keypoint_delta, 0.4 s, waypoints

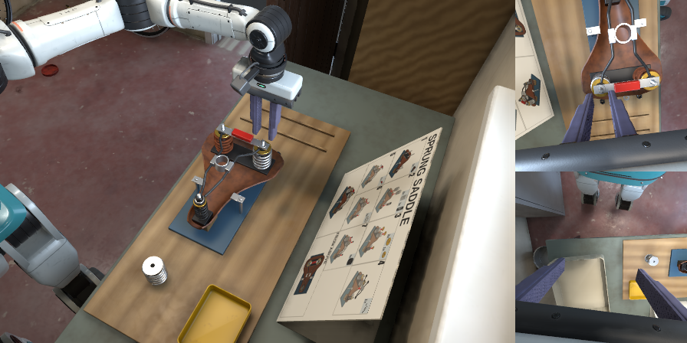R -385 481 162, 0 100 0, 61 0 79, 128. L 30 681 599, 1 100 0, -89 1 45, 27. Base. Camera 870, 2 81 58, 100 -2 0

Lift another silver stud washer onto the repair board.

R501500500 L497504495498500498498500498 B499500500
